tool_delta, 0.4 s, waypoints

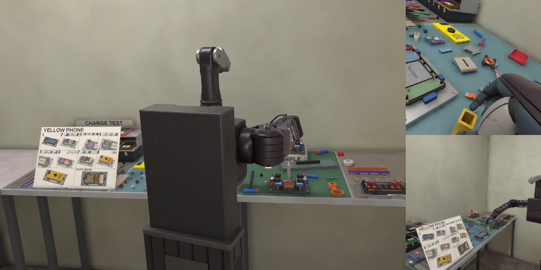R -12 611 1635, -35 93 -8, -22 0 98, 19, tips 13 17 105, 13 62 105, 5 37 63, -8 34 56, -17 33 50. Base. Camera 669, -1 26 97, 100 5 0

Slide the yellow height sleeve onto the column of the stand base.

R500500501500500500492t500506500i500495500m500500500r500500500l500500499 B500500500
